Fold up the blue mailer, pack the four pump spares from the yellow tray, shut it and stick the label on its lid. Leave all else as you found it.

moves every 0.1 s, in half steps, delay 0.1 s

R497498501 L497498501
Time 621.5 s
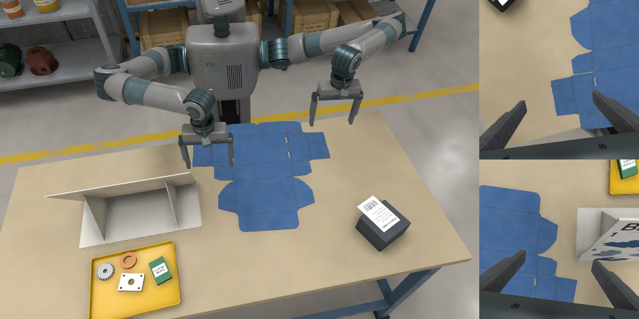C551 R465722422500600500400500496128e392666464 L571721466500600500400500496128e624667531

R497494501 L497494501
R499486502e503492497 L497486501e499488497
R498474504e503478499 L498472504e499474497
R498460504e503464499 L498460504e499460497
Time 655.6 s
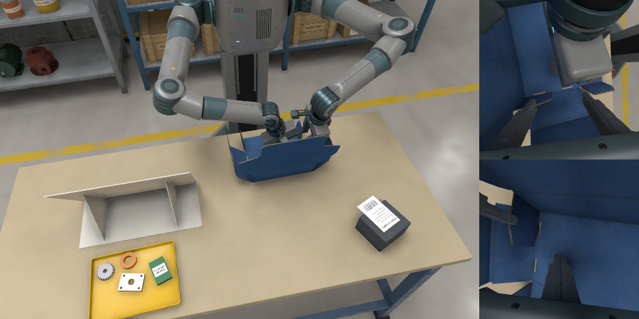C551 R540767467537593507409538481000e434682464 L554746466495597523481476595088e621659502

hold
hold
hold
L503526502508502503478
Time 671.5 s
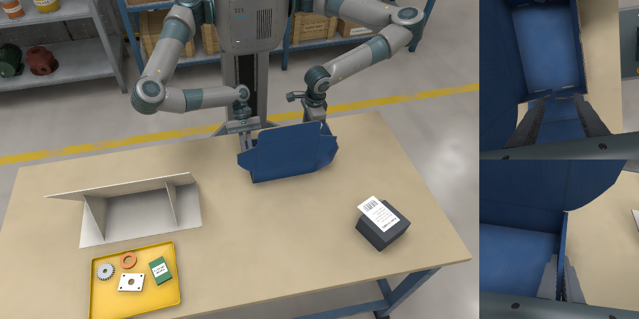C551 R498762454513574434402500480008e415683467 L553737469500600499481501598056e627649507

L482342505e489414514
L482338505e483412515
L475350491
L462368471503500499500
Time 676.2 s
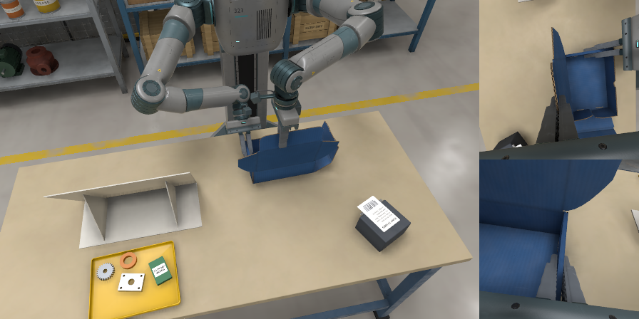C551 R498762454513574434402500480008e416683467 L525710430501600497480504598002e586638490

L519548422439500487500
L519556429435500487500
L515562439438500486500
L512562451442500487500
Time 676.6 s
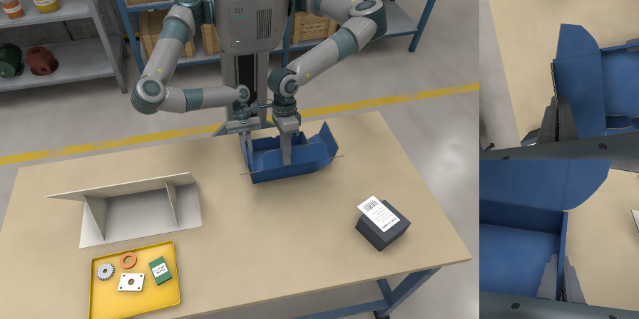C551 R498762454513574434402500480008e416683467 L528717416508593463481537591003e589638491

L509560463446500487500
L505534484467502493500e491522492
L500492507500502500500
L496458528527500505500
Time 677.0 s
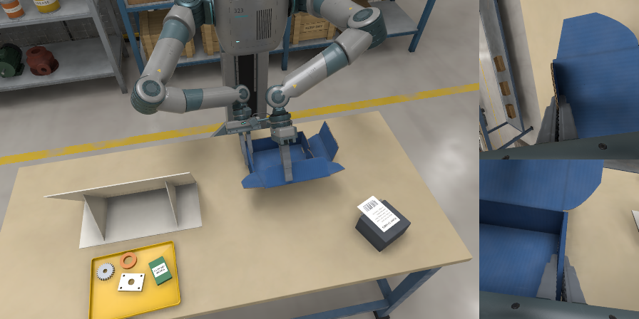C551 R498762453514574434402500480008e416683467 L529728409514575435485566573002e589641490

L492444542538500507500
L492452542532500506500
L493464533523500505500
L496478521515500502500
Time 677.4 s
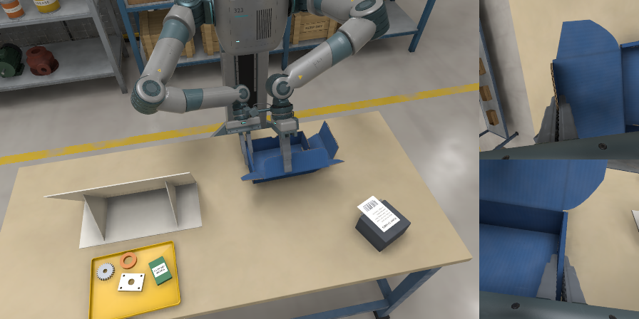C551 R498762454514574434402500480008e416683467 L528720414510587451483550585002e590636492

hold
hold
L501498503
hold
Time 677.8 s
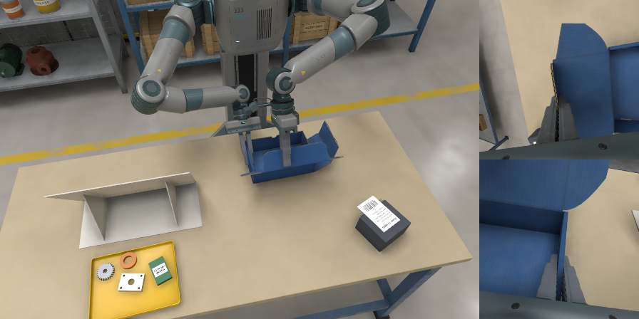C551 R498762454514574434402500480008e416683467 L528717417509590457482544588002e590635492

hold
hold
R501506503501500498507 L502500501500500500523
hold
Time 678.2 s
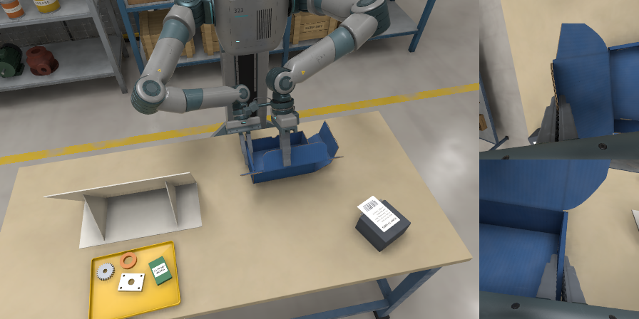C551 R498762454514574434402500480008e416683467 L528717417509590457482544588005e590635492

hold
hold
L498488506
L496466517
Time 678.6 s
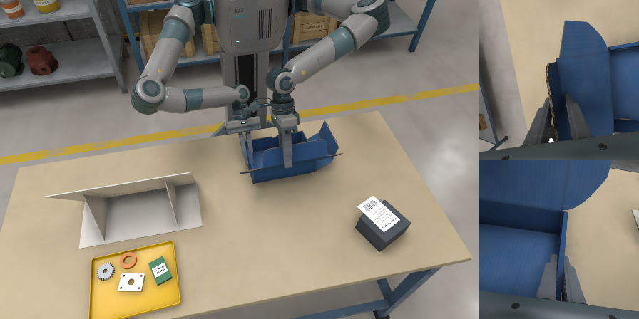C551 R498762454514574434402500480009e416683467 L528717417509590457482544588025e590635492

L496440528
R501506503502500501500 L497418538502500501500e508448521
L493412545503494502500
L474428557507482507500
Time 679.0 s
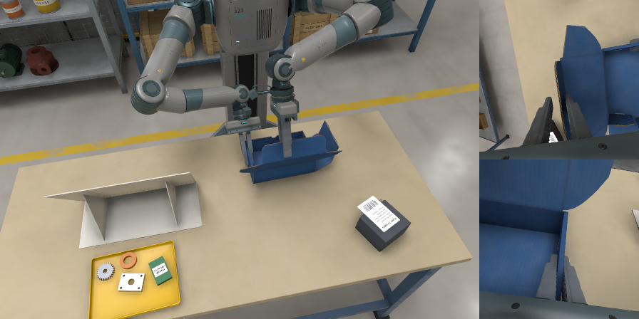C551 R498762454514574434402500480009e416683467 L527704423509590458481543588025e592626496

L455464564511462512500
L439518570514440519500
L438558565518426523500e441524474
L446578556519418526500e449540472
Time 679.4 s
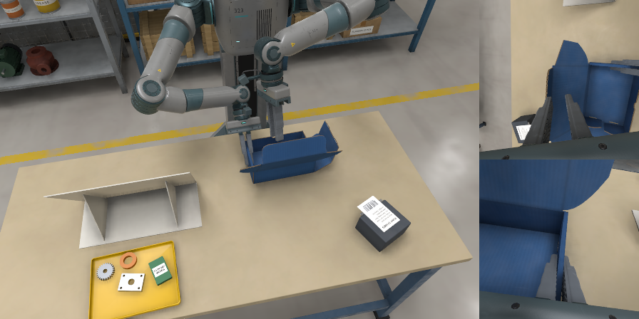C551 R498762454514574434402500480009e416683467 L519702433511593466455535582025e587623496

L458582544519416526500e465552473
L463584540518416528500e476558475
L463590540518416528500e484564476
L457594541518416528500e492570479
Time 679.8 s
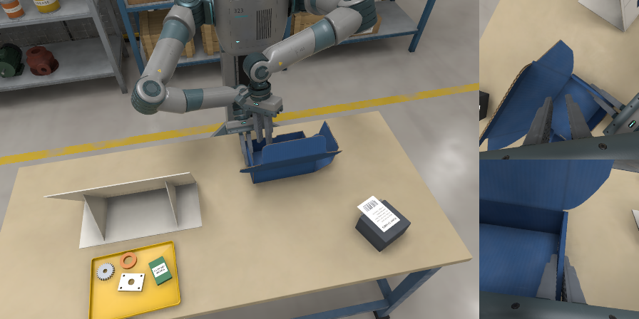C551 R498762454514574434402500480009e416683467 L510718441508598482415516551025e579630491

L454596542518418528500e496570481
L455596540518420528500e499570483
L461584535516428524500
L471564527512444519500
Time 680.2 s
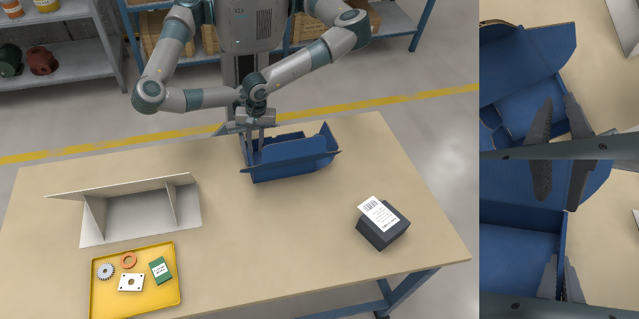C551 R498762454514574434402500480009e416683467 L502735448497600495400497503025e578642488

L481540519508464514500
L491518511505482508500
L497506505
hold
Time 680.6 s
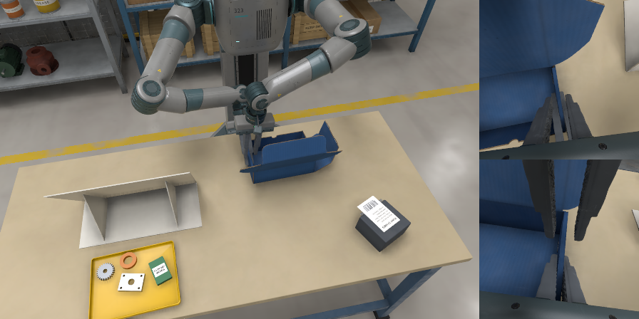C551 R498762454514574434402500480009e416683467 L499742451490599498402490481025e579649486

hold
L502498501
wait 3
L503498502
hold
hold
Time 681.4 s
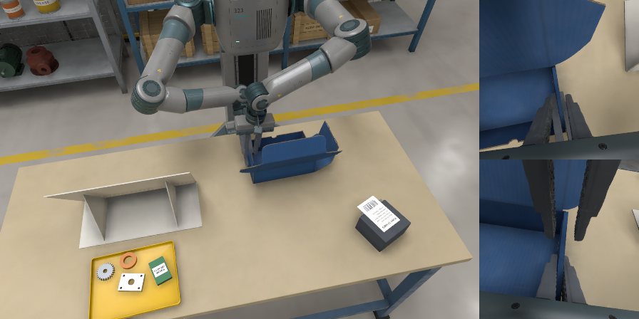C551 R498762454513574434402500480009e416683467 L499742451490599499402490481025e579649486

hold
L500498500500500500475
hold
hold
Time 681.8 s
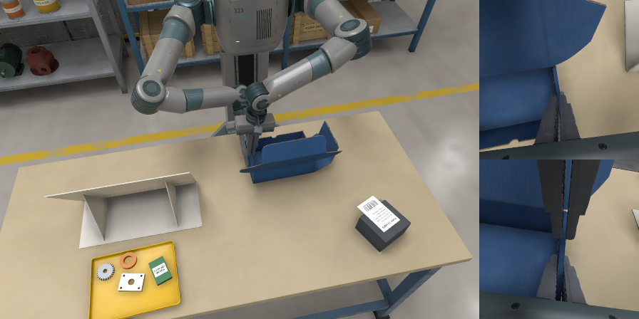C551 R498762454513574434402500480009e416683467 L499742451490599499402490481000e579649486

L501500503
hold
L501506503
L501512503497498501500
L501522503
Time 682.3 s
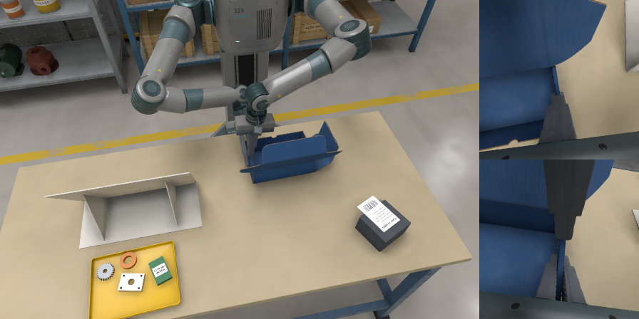C551 R498762454513574434402500480009e416683467 L499743451490599498402490480000e579650486

L500530504
L501534503
L499534502
L502534501
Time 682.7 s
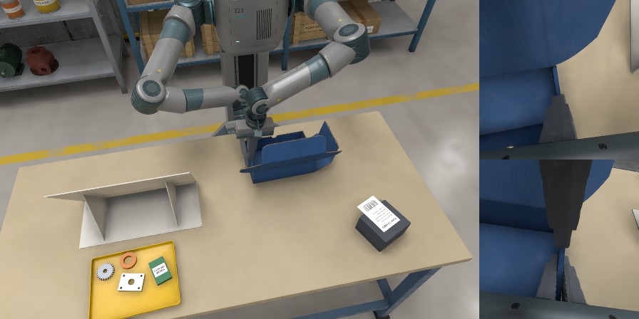C551 R498762454514574434402500480009e416683467 L499748451490599498403489480000e579653486

L502546501
R501504503500500500507 L502552501e489530495
L502554501
hold
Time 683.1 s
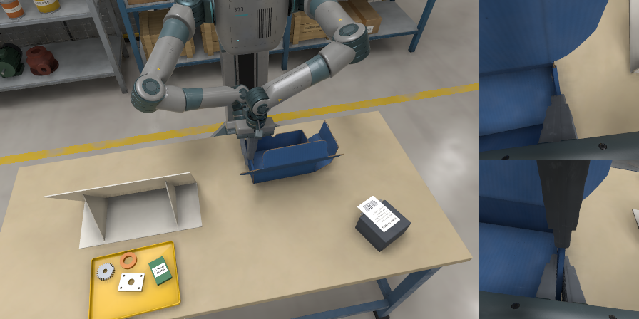C551 R498762454514574434402500480009e416683467 L499748451489599497403489480000e579654486

L502554501
R499502497 L499502497500500500510
L499502497500500500505
hold
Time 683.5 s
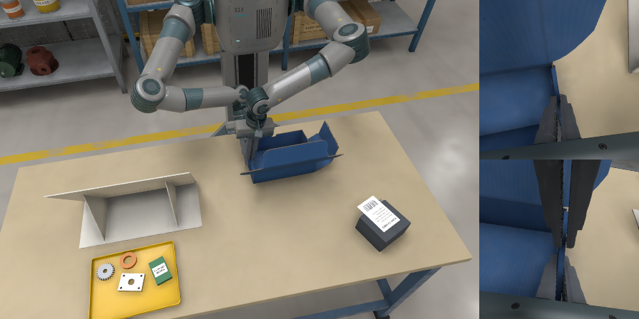C551 R498762454514574434402500480009e416683467 L499748451489599498403489480010e579653486

hold
hold
L501494503498500499506
hold
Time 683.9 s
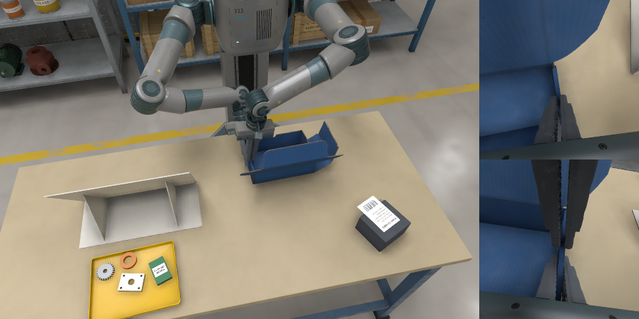C551 R498762453514574434402500480009e416683467 L499749450489599498403489480007e579654486

L501496503
hold
L501496503
L502484501
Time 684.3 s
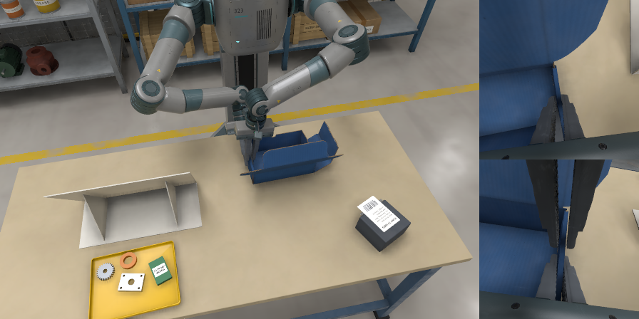C551 R498762453514574435402500480009e416683467 L498748451489599497403489480013e579653486

L502476501500508500500
L502478504498530499500
L502486504497552498500e494498498
L501494506493568496500e492504497
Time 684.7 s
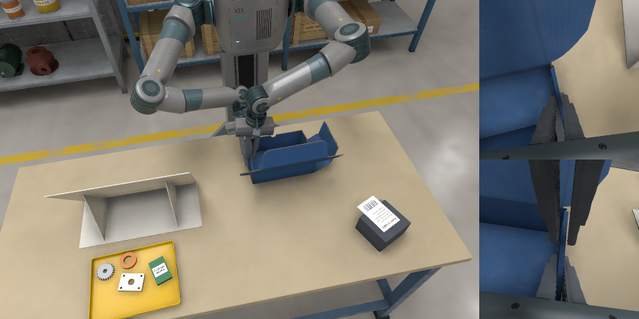C551 R498762453514574435402500480009e416682467 L499745451490599498401489495013e579652486

L500496504494574494500
L501498506494576494500
L502498504494576494500
L502498504494576494500e489506498
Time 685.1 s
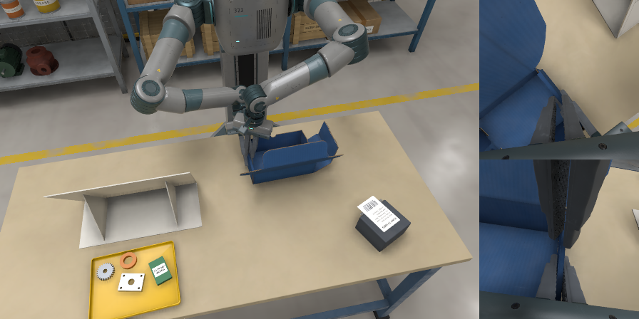C551 R498762453514574435402500480009e416682467 L499745451492600499407493536013e578652486

L502500504494568494500
L501510503495546497500
L502520504498522499500
L502528504500508500500
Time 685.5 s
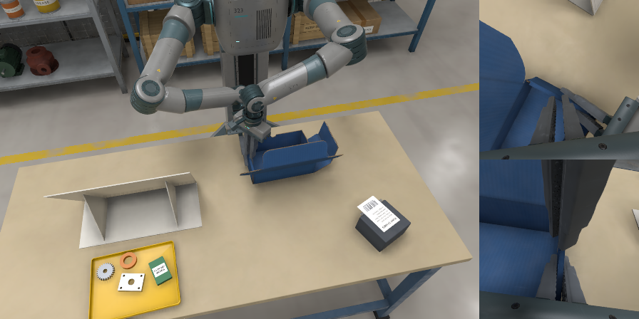C551 R497762453514574435402500480009e416682467 L499746451494600498426497568013e577653486

L502530501
L501532503
L502540501
L502544501
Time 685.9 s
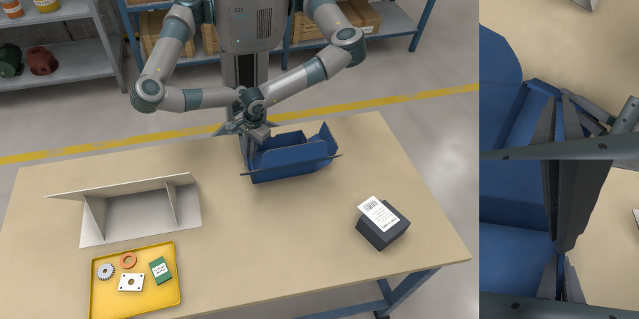C551 R497763453514574435402500480009e415682467 L499748451494600498428497569013e577656485

L502544501
hold
L502544501
hold
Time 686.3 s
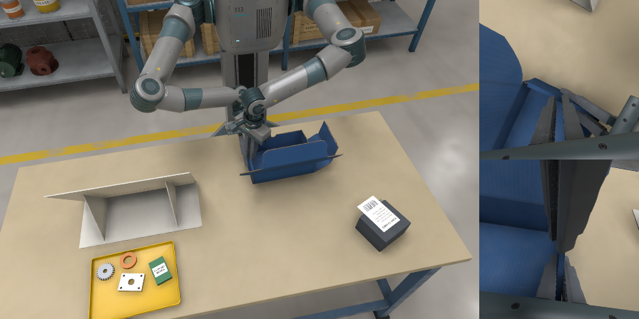C551 R497763453514574435402500480009e415682467 L499748451494600498428497569013e577657485

hold
hold
hold
hold
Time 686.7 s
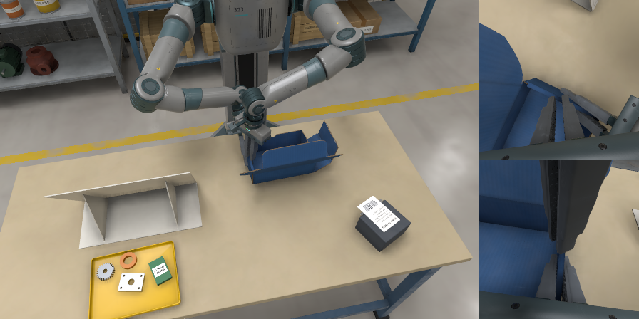C551 R497763453514574434402500480009e415683467 L499748451494600499428496569013e577657485

hold
hold
hold
hold
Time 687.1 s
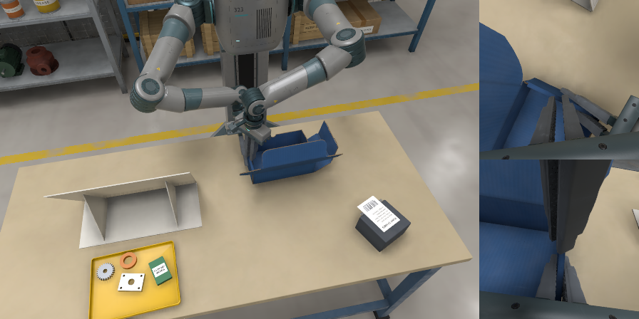C551 R497763453514574435402500479009e415683467 L499748451494600499428496569013e577657485

hold
hold
hold
hold
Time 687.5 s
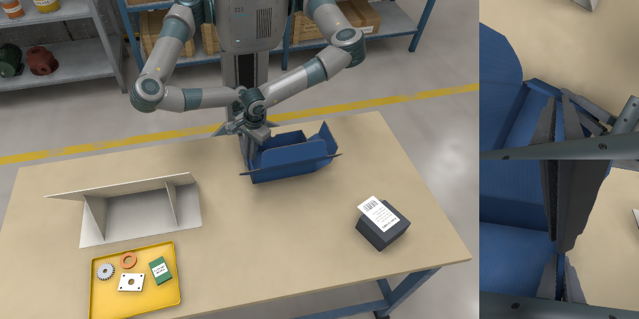C551 R497763453514574435402500480009e415683467 L499748451494600499428496569013e577657485

L501536503
L501526503
L501510503
L501492503e497488501
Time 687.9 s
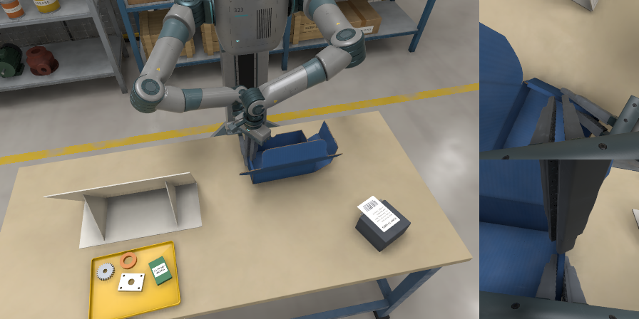C551 R497763453514574435402500480009e415683467 L499748451494600499428497569013e577657485

L499474502
L499456502
L501454503
L502468504
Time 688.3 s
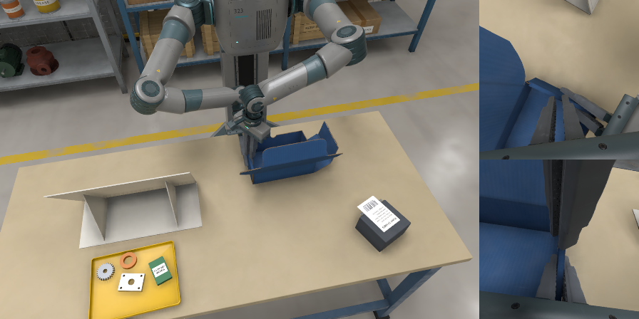C551 R497763453514574435402500480009e415683467 L499744451495600499428497569013e577653485

L502484504
hold
hold
hold
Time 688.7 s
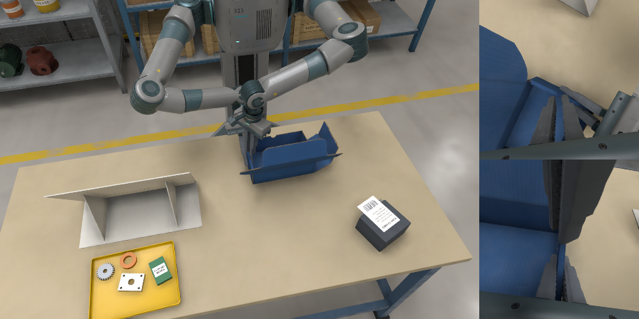C551 R497763453514574435402500480009e415683467 L499741451494600499428497569013e577651486

L517496506497494501500
L540494511493488503500
L578490519490478505500e588476522
L610486527487470509500
L635482534485462509500
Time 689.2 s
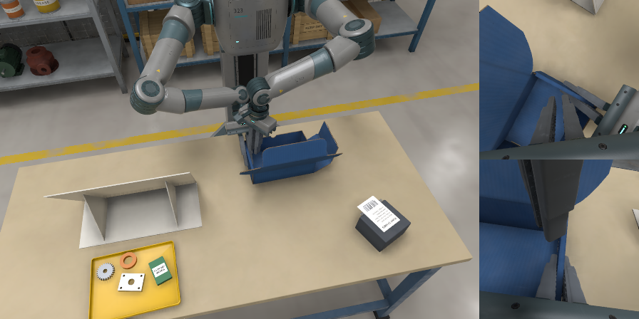C551 R497763453514574435402500480009e416683467 L505740453493600495423498564013e585649488

L645482537484460511500
L647480537484458511500e648480577
L649480538485458509500
L649480538485458509500
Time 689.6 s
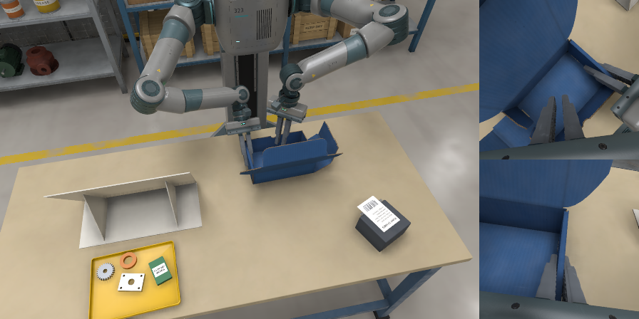C551 R498763453514574435402500480009e415683467 L530737458490598482410498544013e612644499

L649480538485458509500
L646482536482458510500e626510618
L642482533482458510500
L632484531483458508500
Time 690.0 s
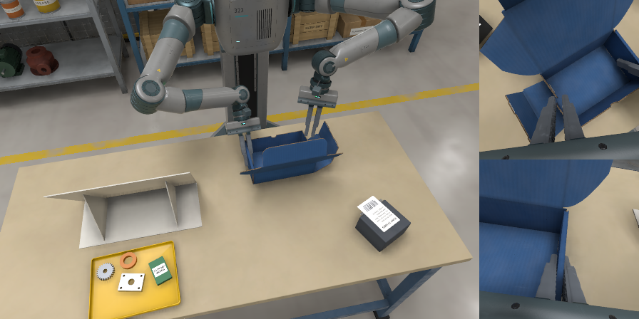C551 R498763453514574435402500480009e415683467 L560733465490594467401495516013e643644525

L621492529485458509500
L624528529483458508500e576552612
L624564529483460508500e569566612
L585582523489470507500
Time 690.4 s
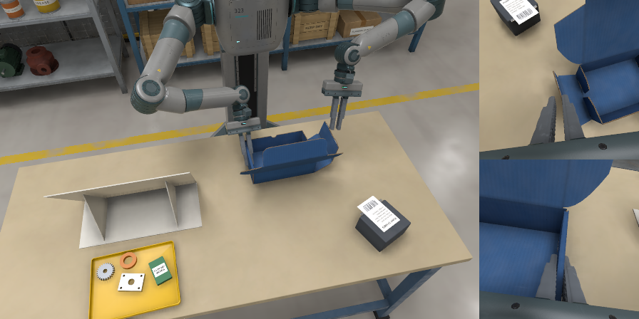C551 R498763453514574435402500480009e415683467 L581733470494590457401490493013e655650541

L530576512493482503500
L492556502
L479536496
L485518498
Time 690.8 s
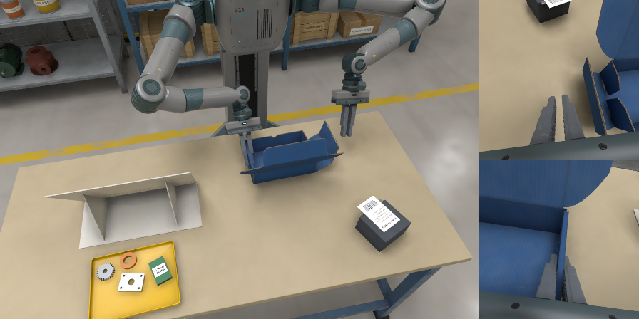C551 R498763453514574435402500479009e415683467 L590748472497587451403486480013e659661547

hold
hold
hold
hold
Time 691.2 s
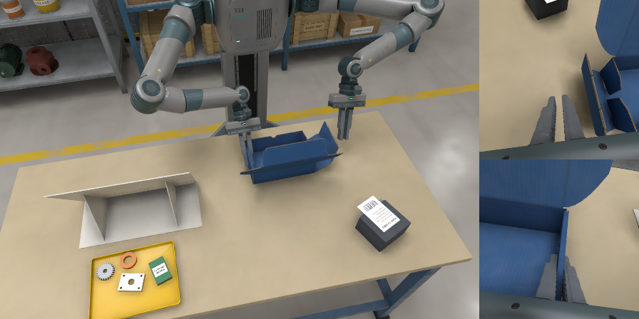C551 R498763453514574435402500480009e415683467 L589749472498587451403486480013e659662546

hold
hold
L494498501
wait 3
L499498502500500500540
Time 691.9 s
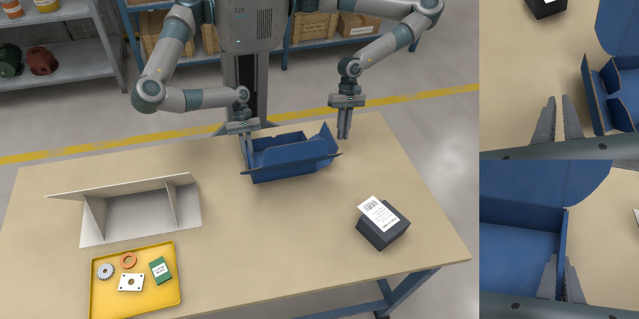C551 R498763453514574435402500480009e415683467 L588749472498587451403486480013e659662546

L499498502500500500540
L499498502500500500521
hold
L497498501
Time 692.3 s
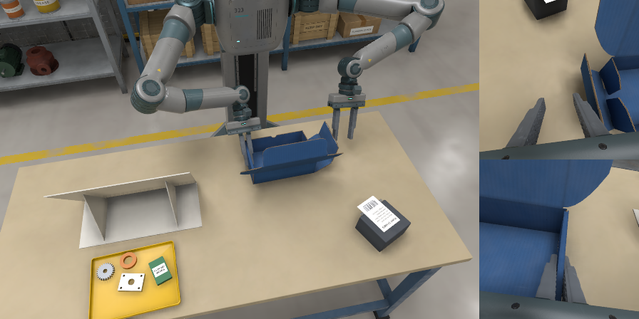C551 R498763453514574435402500480009e415683467 L588749472498587451403486480054e659662546

L485498498
L469496492497500501500
L452490491490498501500
L438484489485498502500e476516452
L431476489479496503500e473518450
